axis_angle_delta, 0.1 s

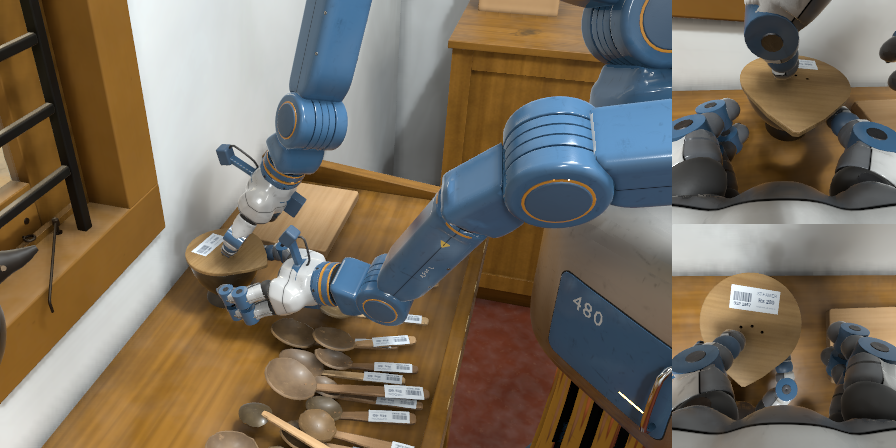R 452 -433 893, 28 -43 -86, -77 -63 7, 77, tips 0 -49 118, 15 50 119, -15 51 119. L 472 -382 838, 57 -79 -23, -79 -60 13, 79, tips 0 52 116, 15 -50 117, -15 -49 117. Camera 731 377 1448, -39 -74 -55, -89 46 -1

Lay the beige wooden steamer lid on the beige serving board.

right position: 0.1 0.1 0.0; rotation: -0.55 0.18 0.81 0.2; gripper: 8.4; thumb: 0.0 -0.6 -0.1; index: 0.0 0.3 -0.1; middle: 0.0 0.2 -0.1
left position: 0.0 0.0 0.0; rotation: -0.05 0.89 0.46 0.1; gripper: 7.5; thumb: 0.0 -0.2 0.0; index: 0.0 0.2 0.1; middle: 0.0 0.2 0.0
